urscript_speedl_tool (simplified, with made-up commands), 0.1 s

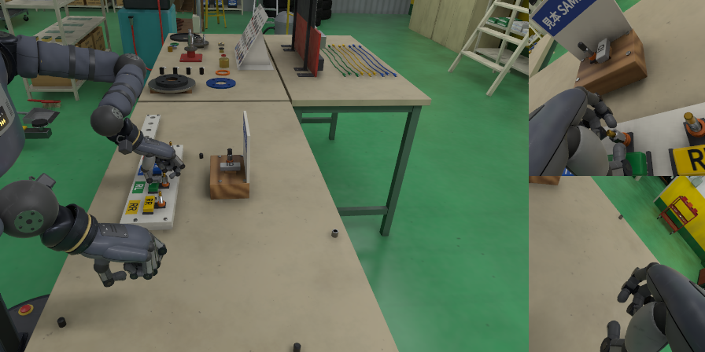R -196 497 473, 6 100 2, 87 -6 48, 15, tips 17 26 106, 17 68 108, 7 44 74, -10 40 66, -21 39 59. L -246 580 901, 5 100 3, -89 6 -44, 11, tips 17 -28 107, 17 -66 108, 7 -44 74, -10 -40 66, -21 -39 60. Base. Camera 621, 2 52 85, 100 -3 0

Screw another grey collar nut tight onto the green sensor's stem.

right: speedl(in_tool([0.000, 0.000, 0.000, 0.00, 0.00, 0.00]), a=5)
right: rq_move(217)
right: set_thumb([0.000, 0.000, 0.000])
right: set_index([0.000, 0.000, 0.000])
right: set_middle([0.000, 0.000, 0.000])
right: set_ring([0.000, 0.000, 0.000])
right: set_little([0.000, 0.000, 0.000])
left: speedl(in_tool([0.000, 0.000, 0.000, 0.00, 0.00, 0.00]), a=5)
left: rq_move(240)
left: set_thumb([0.005, -0.024, 0.000])
left: set_index([0.007, 0.024, 0.001])
left: set_middle([0.000, 0.000, 0.000])
left: set_ring([0.000, 0.000, 0.000])
left: set_little([0.000, 0.000, 0.000])
set_base([0.000, 0.000, 0.00])
